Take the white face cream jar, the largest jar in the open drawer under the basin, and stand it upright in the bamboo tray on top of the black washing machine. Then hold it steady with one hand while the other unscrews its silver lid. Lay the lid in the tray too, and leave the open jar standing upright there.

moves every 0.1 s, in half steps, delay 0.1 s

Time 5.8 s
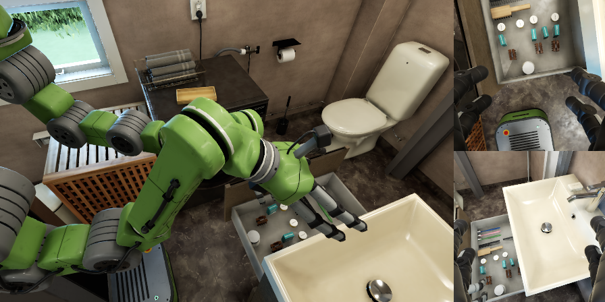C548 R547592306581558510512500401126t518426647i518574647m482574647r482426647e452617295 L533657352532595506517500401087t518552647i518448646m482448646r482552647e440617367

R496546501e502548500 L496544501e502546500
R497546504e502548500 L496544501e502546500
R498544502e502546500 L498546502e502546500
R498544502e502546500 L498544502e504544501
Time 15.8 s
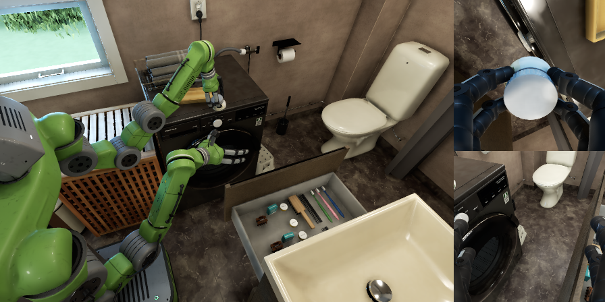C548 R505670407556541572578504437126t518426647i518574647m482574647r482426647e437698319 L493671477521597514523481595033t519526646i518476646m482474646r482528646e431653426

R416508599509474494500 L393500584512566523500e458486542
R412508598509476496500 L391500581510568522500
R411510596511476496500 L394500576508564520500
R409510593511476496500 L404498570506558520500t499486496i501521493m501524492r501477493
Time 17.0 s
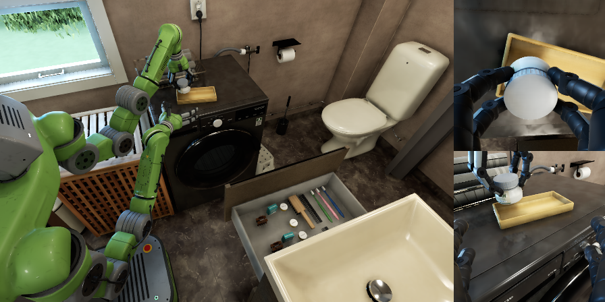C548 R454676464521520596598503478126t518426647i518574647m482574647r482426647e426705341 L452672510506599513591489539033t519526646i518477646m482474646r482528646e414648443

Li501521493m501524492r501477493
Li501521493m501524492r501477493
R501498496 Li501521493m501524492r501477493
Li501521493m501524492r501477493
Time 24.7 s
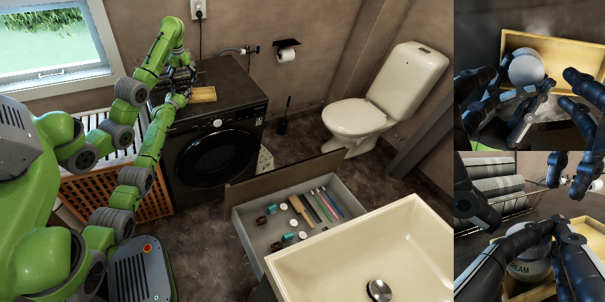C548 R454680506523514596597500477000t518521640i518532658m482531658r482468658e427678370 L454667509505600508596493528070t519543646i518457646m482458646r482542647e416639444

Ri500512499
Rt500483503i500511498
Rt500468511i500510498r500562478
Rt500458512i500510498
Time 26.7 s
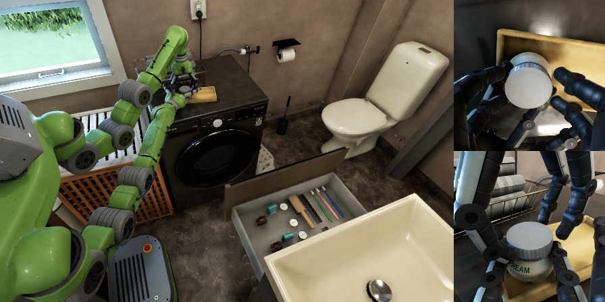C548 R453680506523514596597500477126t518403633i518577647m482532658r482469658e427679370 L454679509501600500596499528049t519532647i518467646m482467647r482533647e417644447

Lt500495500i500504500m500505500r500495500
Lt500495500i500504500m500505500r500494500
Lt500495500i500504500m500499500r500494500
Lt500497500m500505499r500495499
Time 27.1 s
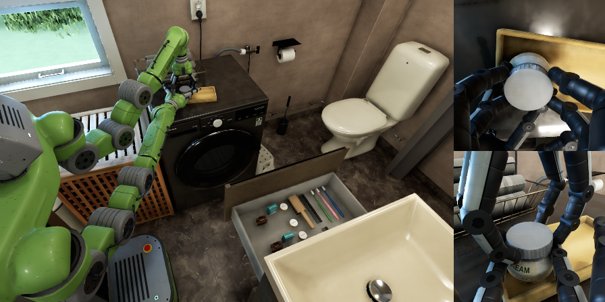C548 R453680506523514596597500477126t518403633i518577647m482532658r482469658e427678370 L454679509500600500596500528039t519526647i518471646m482471647r482528647e417644447

Lt500484494i500524492m500526491r500476491
Lt500474488i500538483m500540482r500463482
Lt500475489i500536484m500537483r500464483
Lm500537483r500464483
Lt499473488i500540481m500541480r500460480
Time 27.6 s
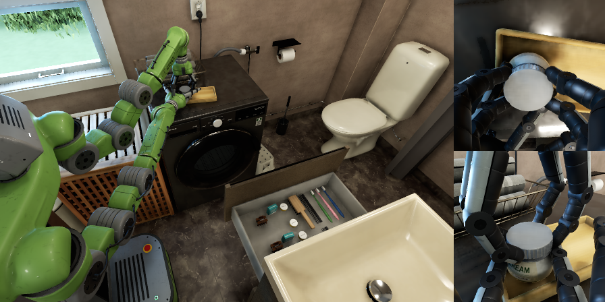C548 R453680506523514596597500477126t518403633i518577647m482532658r482469658e427678370 L454679509500600500596500528033t520523646i518474646m482474646r482524646e417644447

Lt499470485i500544477m500545476r500456476
Lt499468483i500546474m500547473r500454473
L497498495
L496504497t498468484
L498510498500498500500
L498516498500494500500
L498520498500488500500
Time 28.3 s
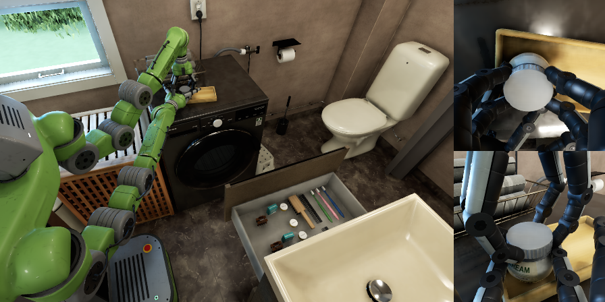C548 R453680506523514596597500477126t518403633i518577647m482532658r482469658e427678370 L454680509500600500596500528032t520523645i518474645m482474645r482524646e417645447

L498520498500476500500
L498520498498468502500
L500520498498462502500
L500520498498456500500e502516502
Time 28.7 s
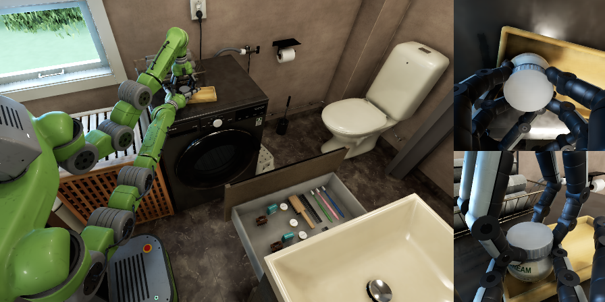C548 R453680506522514597598500478126t518403633i518577647m482532658r482469658e427678370 L454680509500600500592500539032t519523645i518475645m482474645r482524646e417644447

L500518498500454500500
L500518498498454500500
L500518498498454502500e502512502
L500520498498454500500
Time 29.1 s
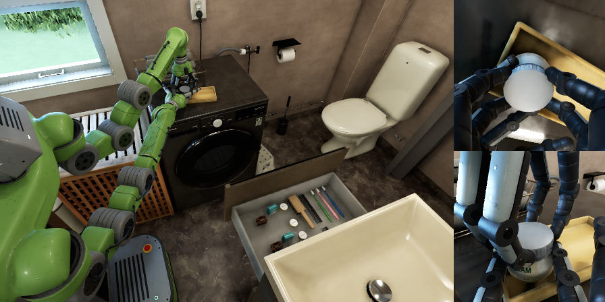C548 R453680506521514597598500479126t518403633i518577647m482532658r482469658e427678370 L454680509501600501578499563032t519523645i518474645m482474645r482524645e417644447

L500520498498454500500
Re498498502 L500518498498456500500e502514502
L500516498498456502500e504514503
L500514498498462502500e502514502
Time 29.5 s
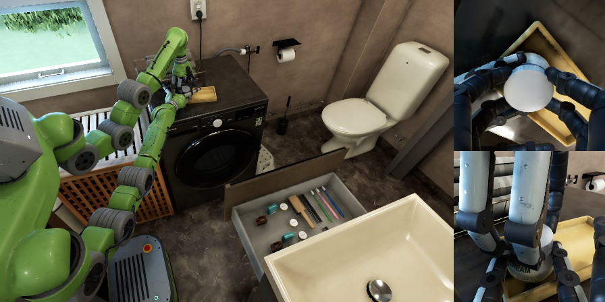C548 R453680506522514596597500478126t518403633i518577647m482532658r482469658e427679370 L454680509501600501555499583032t519523645i518474645m482474645r482524645e417644447

L500514498500478500500e502512502
Le500514502
hold
hold
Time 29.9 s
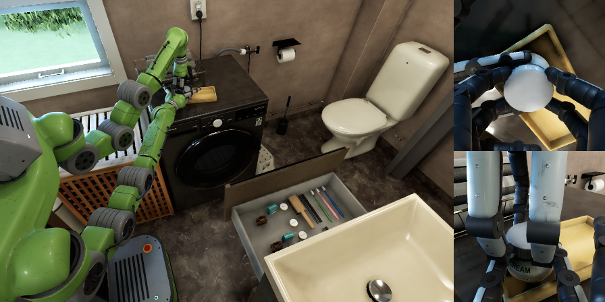C548 R453680506523514596597500477126t518403633i518577647m482532658r482469658e427678370 L454680509500600501540499592032t519523645i518474645m482474645r482524645e417644446

L500510498498476500500
L500504498498450500500e501500504
L500498498498422500500e503500505
L500494498500400500500e503498505
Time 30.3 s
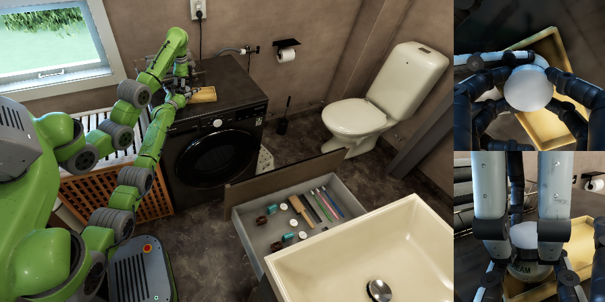C548 R453680506523514596597500477126t518403633i518577647m482532658r482469658e427678370 L454680509500600501525499597032t519523645i518474645m482474645r482524645e417643446

L499492496500390500500e502496502
Re500498502 L497492495500388500500e502496502
L497494495500388500500e501498504
L499494496500388500500e501498504
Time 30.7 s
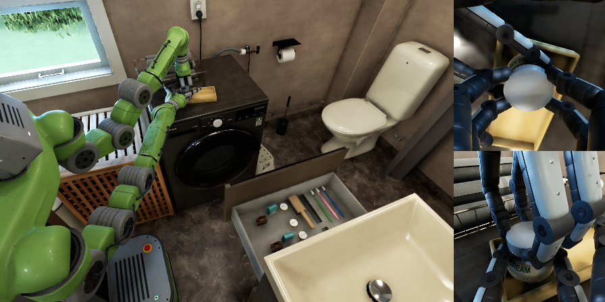C548 R454680506523514596597500477126t518403633i518577647m482532658r482469658e427678369 L454679510500600500452500588032t519523645i518474645m482474645r482524646e417643446

L499494496500388500500e501498504
L499494496500388498500e501498504
L499494496500388498500e502498502
Re500498502 L498494498500388500500e501500504
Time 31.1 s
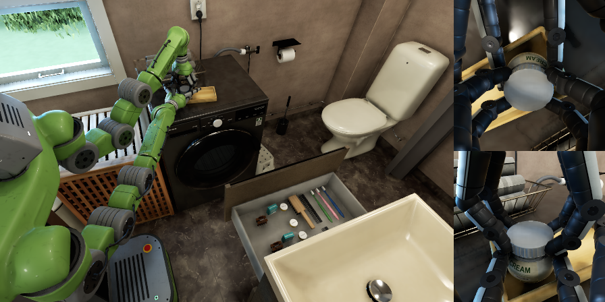C548 R454680506523514596597500477126t518403633i518577647m482533658r482469658e427678370 L454679509500600500404500527032t519523645i518474645m482474645r482524645e417642446

L498494498500388500500e503500505
L498494498502388500500e501502504
L498494498502388500500e502500502
L498494498502390500500e501500504
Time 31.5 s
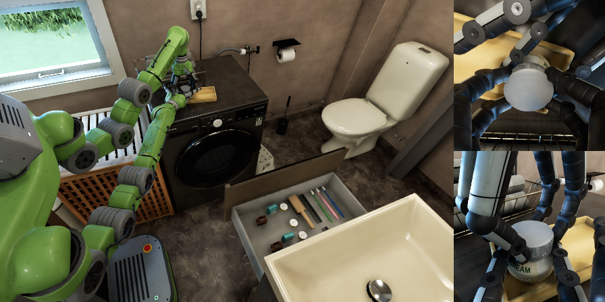C548 R454680506523514596597500477126t518403633i518577647m482533658r482469658e427678370 L454679509499600500414499449032t520523645i518475645m482474645r482524646e417642447

L496494497500390498500e499500504
L496494497500388498500e499502504
L496494497502386500500
Re502514502 L498494498502388500500e500492502
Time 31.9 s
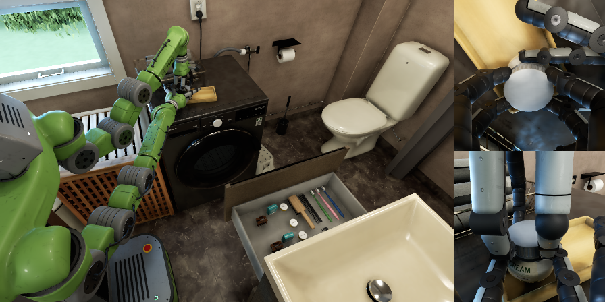C548 R454680506523514596597500477126t518403633i518577647m482533658r482469658e427678370 L454679509500600499477499403032t520523645i518475645m482474645r482524645e417642447

L498494498502388500500
L496494497502388500500
L496494497500390500500
L498498498500396500500
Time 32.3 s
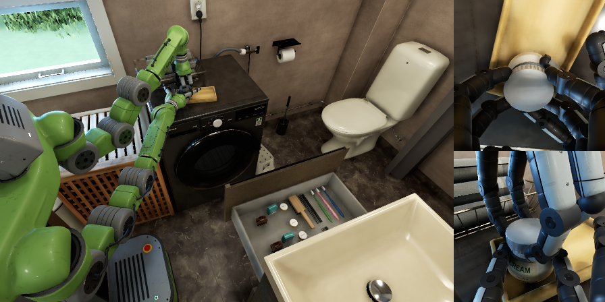C548 R453680506523514596597500477126t518403633i518577647m482532658r482469658e427680370 L454678509500600500554500416032t520523645i518475645m482474645r482524645e417640446

L498492498500432500500
L499488496
hold
L499494496
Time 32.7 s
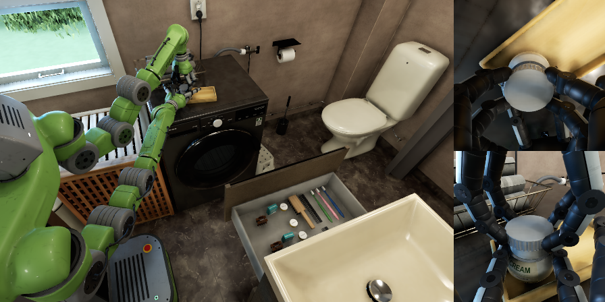C548 R453680506523514596597500477126t518403633i518577647m482533658r482469658e427680370 L454677509500600499588499452032t520523645i518474645m482474645r482524645e417639446

hold
Lt499473488i500539482m500540481r500461480
Rt500496496i500512492m500444483r500560478 Lt499478491i500533486m500534486r500466485
Rt500500499i500510494m500458490r500547487
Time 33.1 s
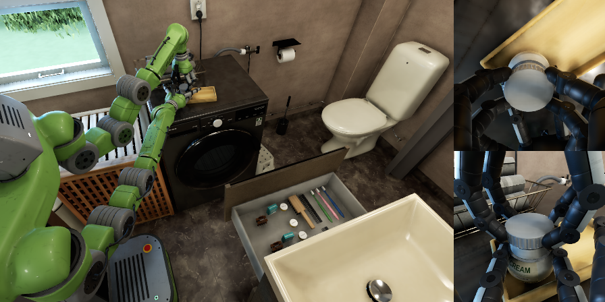C548 R453680506523514596597500477126t518403633i518577647m482532658r482469658e427680370 L454676509500600499588499452032t520523645i518474645m482474645r482524646e417639446

Rt500509507i500503498m500489498r500513497
Rt500520513i500493503m500523495r500476495
Rt500522513i500489505m500538490r500458490
Rm500538490r500459490
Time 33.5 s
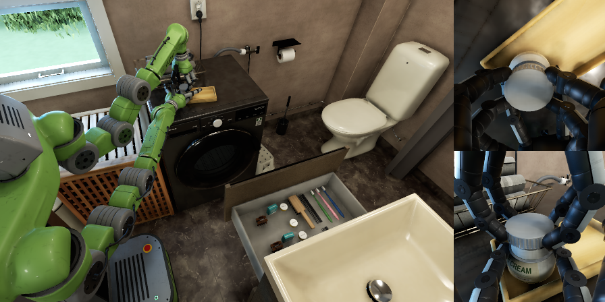C548 R453680506523515596597500477126t518411639i518582643m482536657r482467657e427680370 L454676509500600499588499452033t520523645i518474645m482474646r482524646e417639446

L496498497
hold
R499496496
R499496494t500501500i500499500m500500499r500499499 L499498496
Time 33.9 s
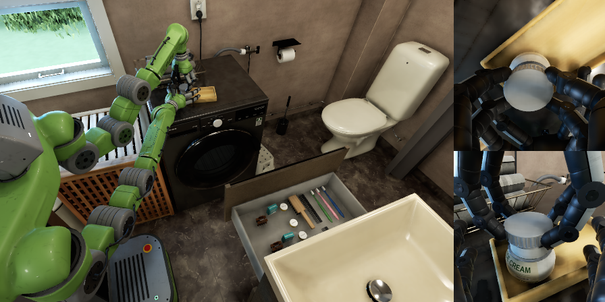C548 R454680506523515596597500477126t518426647i518575647m482573647r482427647e427681370 L454676510500600499588499452033t520523645i518474645m482474646r482524646e417639446

R496494479
R492492458i500499500 L499496496
R490490430500502500500 L503486496502508500500
R494484411 L511476498504520499500
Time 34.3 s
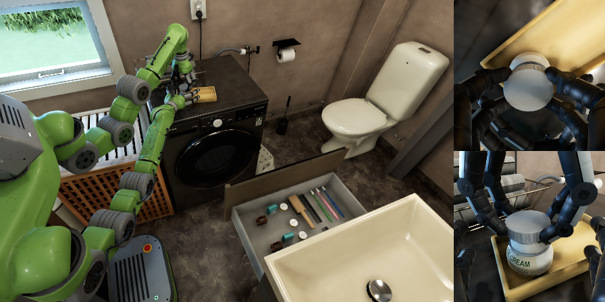C548 R453680502523515596597500477126t518427647i518573647m482573647r482427646e426687367 L454676510500600499588499452033t520523645i518474645m482474646r482524646e417639446

R515480401496506501500 L523480499507536497500
R543478403492510500500 L532492503509550496500
R565476413487514501500 L538502506509558496500t498476490i500536484m500537484r500464483
R579478423485516501500 L538504506511560496500t498473488i500540480m500541480r500460479
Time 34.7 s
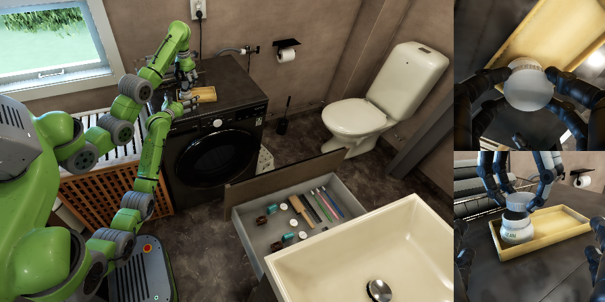C548 R456676483527518595596499473126t518427647i518573647m482573646r482426646e427701357 L459673510502600503574501432033t520523645i518474645m482474646r482524646e419639447

R586476428488518500500e518498492 L538502504511560498500t499469485i500544476m500545476r500456475e520522504
R586478428488518500500e518500493 L536504503511558498500t499468484i500546474m500547474r500454473e518512502
R587476426488518500500e519496498 L534514503510554500500e516516501
R587476426488518500500e521494498 L530530502508548502500e516528503
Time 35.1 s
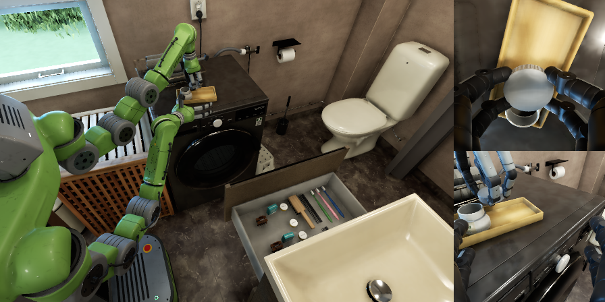C548 R473672468538526589592497462126t518427647i518573647m482573646r482426646e432702353 L467674512506600508539505408032t520523645i518474645m482474645r482524646e424643448

R588478429488518500500 L518540502504530503500e510526502
R588476429488518500500 L506540499500512502500
R584478432490518498500 L498524498
R575480436492518498500
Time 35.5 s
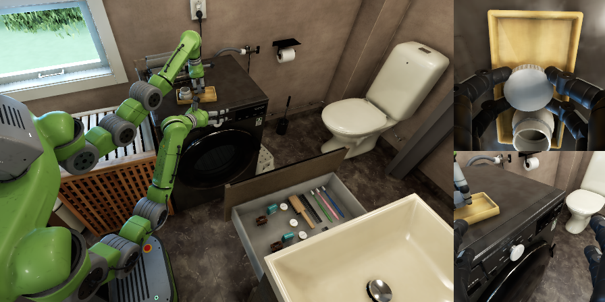C548 R492668453548533581587493451126t518427647i518573647m482573646r482426646e440701350 L472682513506599509516508402032t520523645i518474645m482474645r482524646e426647448

R558484449494514499500
R540488463494510499500 L497498495
R521494480
R506496493
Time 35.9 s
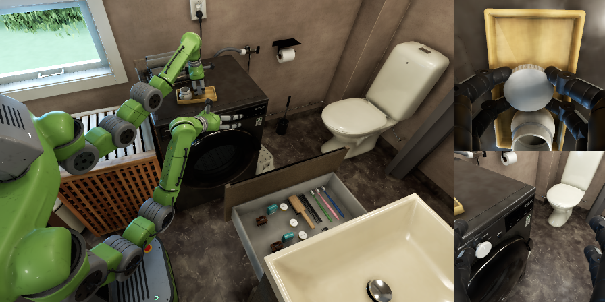C548 R505665442556536575582490444126t518427647i518573647m482573646r482426646e445699348 L472683513506599509517508402032t520523645i518474645m482474645r482524646e426648448

hold
hold
hold
hold
L497498493
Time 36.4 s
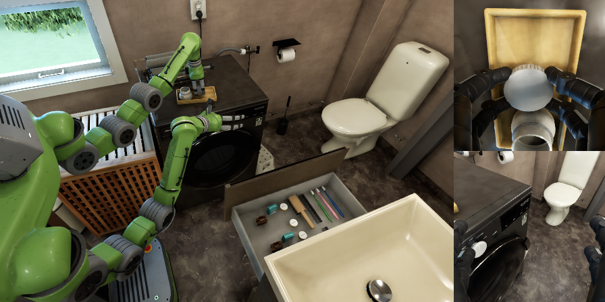C548 R505665442557536574581489443126t518427647i518573647m482573646r482426646e445698348 L471683513506599509517508402032t520523645i518474645m482474645r482524646e426648448

R498498500
hold
Re498494491
hold
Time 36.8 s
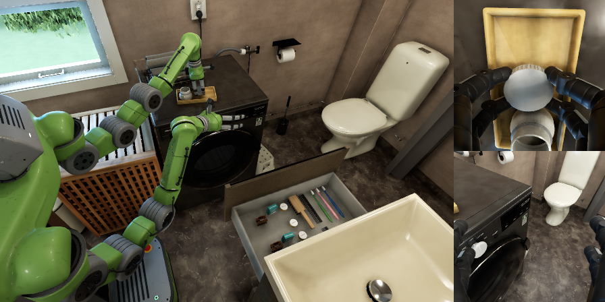C548 R505665442557536574581489443126t518427647i518573647m482573646r482426646e445698348 L471683513506599509517508402032t520523645i518474645m482474645r482524646e426649448

hold
L497508495498500502500
L497518495495500503500
L497520495
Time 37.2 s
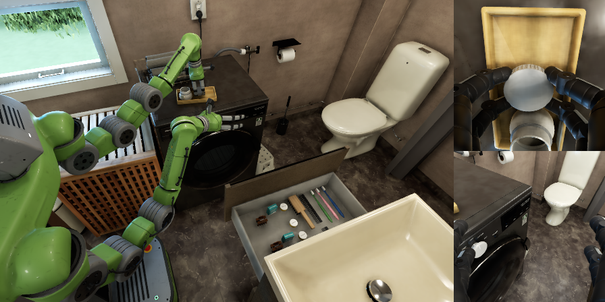C548 R505665442557536574581489443126t518427647i518573647m482573646r482426646e445698348 L471685513505600508517507402032t520523645i518474645m482474645r482524646e426648448

L499514496
L499510496500500500500
L497508495
L497504495
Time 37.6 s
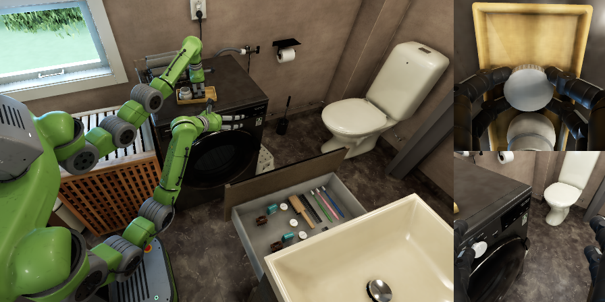C548 R505665442557536574581489443126t518427647i518573647m482573646r482426646e445698348 L471688513504600506517506402032t520523645i518474645m482474645r482524646e426650449

hold
hold
L499498496
hold
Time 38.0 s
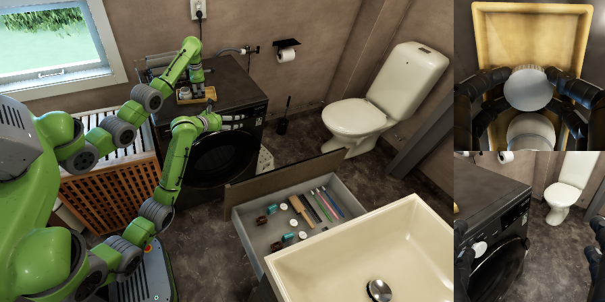C548 R505665442557536574581489443126t518427647i518573647m482573646r482426646e445698348 L471688513505600506517505402032t520523645i518474645m482474645r482524646e426650449

hold
L497498495
Lt499480492i501530488m501531488r501470487
L496500497t500496499i500506499m500506499r500494499
Lt500501500i500499500m500499500r500501500
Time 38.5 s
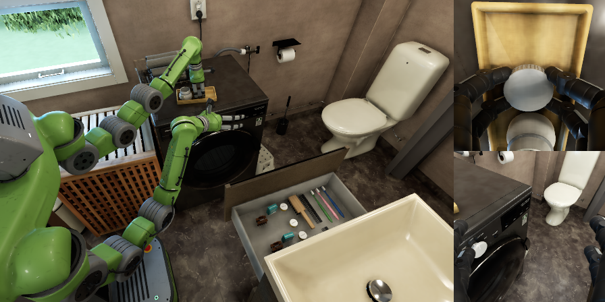C548 R505665442557536574581489443126t518427647i518573647m482573646r482426646e445698348 L471688513504600506517505402033t520523645i518474645m482474646r482524646e426650449

L499502496t500501500r500501500
L499502496t500502500i500500499m500500499r500502500
Lt500502500i500499500m500499500
Lt500504500i500498500m500498500r500504501
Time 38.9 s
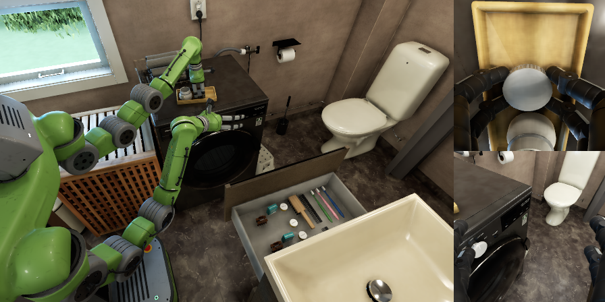C548 R505665442557536574581489443126t518427647i518573647m482573646r482426646e445698348 L471688513504600506516506402038t520525646i518471646m482471646r482525645e426650449

Lr500505501
Lt500501500r500506501
hold
Lr500506501
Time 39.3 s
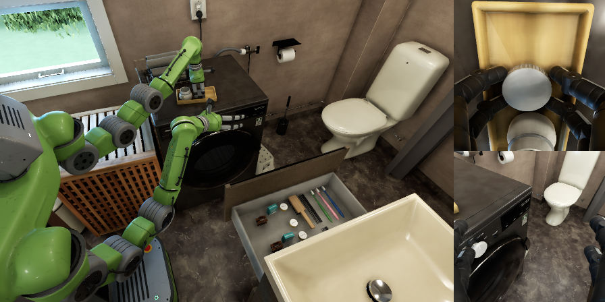C548 R505665442557536574581489443126t518427647i518573647m482573646r482426646e445698348 L471688513504600506516506402044t520529646i518469646m482469646r482526645e426650449

Lr500507501
L499500496i500501500
L499498496m500501500r500507501
L499494496i500502500
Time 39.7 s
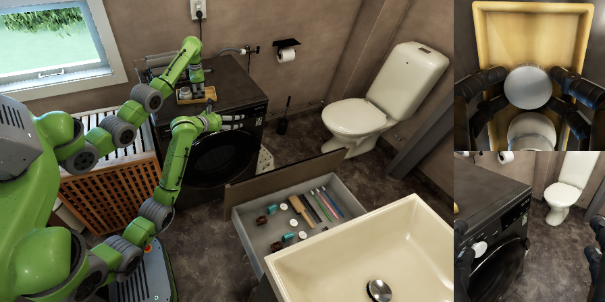C548 R505665442557536574581489443126t518427647i518573647m482573646r482426646e445698348 L471688513504600506516505402043t520528646i518469646m482469646r482528646e426650449

L499482496502500498500
L497466493505500497500
L495448493507502495500t499501500r500501500
L492434488509506494500t499502500i500499500r500498500
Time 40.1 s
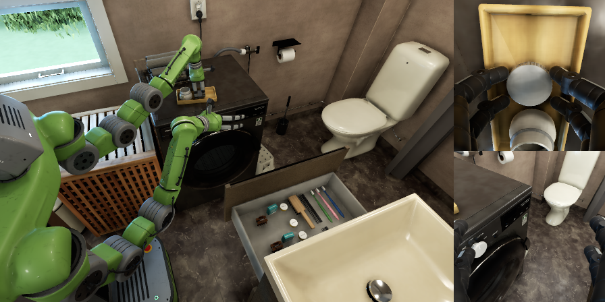C548 R505665442557536574581489443126t518427647i518573647m482573646r482426646e445698348 L471685513505600508516507402041t520528646i518470646m482470646r482533646e426648448

L486422481514514493500t499503500m500499500
L481422472516520493500t499502500
L478428469518524493500t499501501i500499501
L480440469517524495500
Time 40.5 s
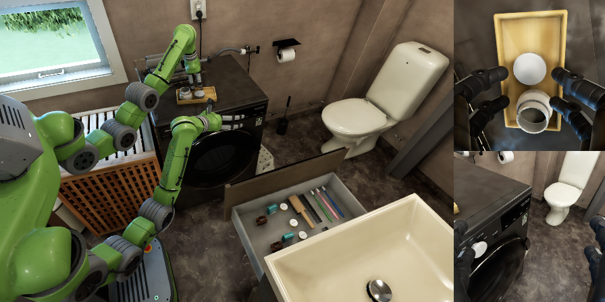C548 R505665442557536574581489443126t518427647i518573647m482573646r482426646e445698348 L469670510511598516508515402045t519531646i518470646m482469646r482532646e423645444

L483454476513520499500
L489468483508514500500
L494484491
Lt500501500
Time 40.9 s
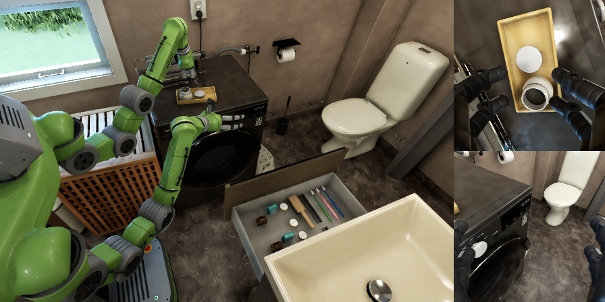C548 R505665442557536574581489443126t518427647i518573647m482573646r482426646e445698348 L466660506517596524495525403046t518531647i518469647m482469646r482532646e419646440

hold
hold
hold
hold
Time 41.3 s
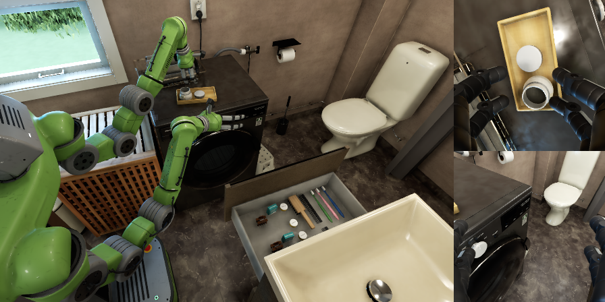C548 R505665442557536574581489443126t518427647i518573647m482573646r482426646e445698348 L466660506517596524494525403047t518532647i518469647m482469646r482532646e419645439

hold
hold
hold
hold
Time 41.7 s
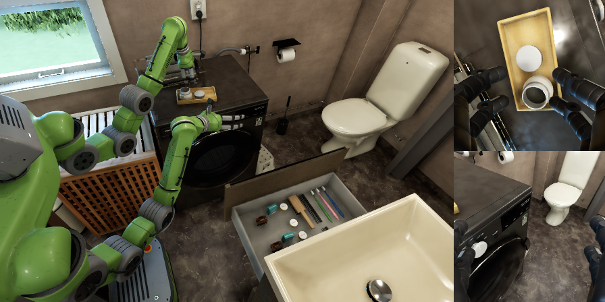C548 R505665442557536574581489443126t518427647i518573647m482573646r482426646e445698348 L466660505517596524494525403047t518532647i518469647m482469646r482532646e419645439

hold
hold
hold
hold
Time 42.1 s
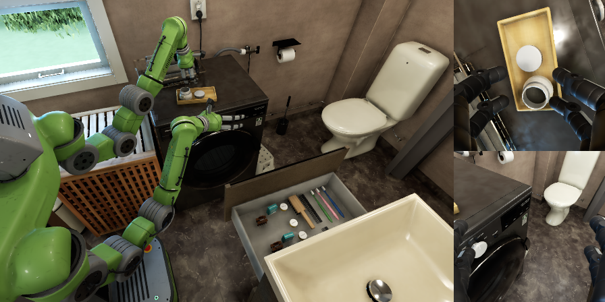C548 R505665442557536574581489443126t518427647i518573647m482573646r482426646e445698348 L466660505517596524494525403047t518532647i518469647m482469646r482532646e419645439

done
